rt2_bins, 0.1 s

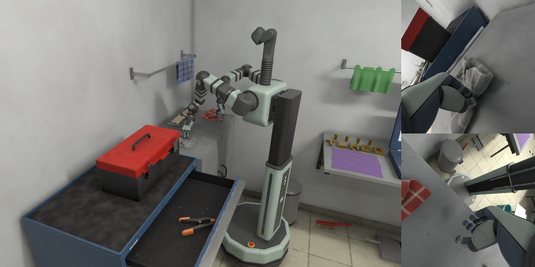R 412 -42 975, 51 26 -82, -85 0 -52, 24, tips 12 21 104, 17 58 105, 3 58 105, -11 58 102. L 455 251 916, 0 0 -100, 31 -95 0, 0, tips 13 -30 105, 14 -43 106, 4 -42 106, -10 -38 102. Base. Camera -623 1458 1734, 56 -71 -44, -78 -63 2

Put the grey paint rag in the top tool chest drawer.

0 128 128 128 128 128 128 179 128 128 128 128 128 128 128 128 128 128 128 128 128 128 130 128 128 128 255 128 128 128 128 128 128 128 128 128 128 128 128 128 128 128
